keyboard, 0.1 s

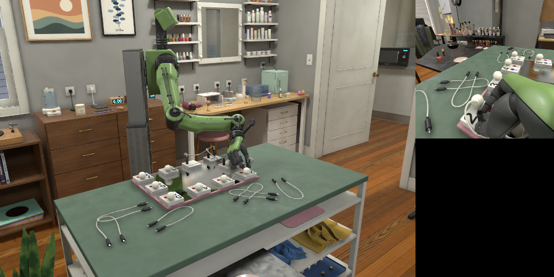R 152 527 1309, 43 81 -40, -65 -3 -76, 9, tips 15 29 124, 15 64 125, 6 44 73, -10 40 65. Base. Camera 1415, -1 29 96, 100 2 0

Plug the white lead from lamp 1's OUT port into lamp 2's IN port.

> r1 middle 0 0 2
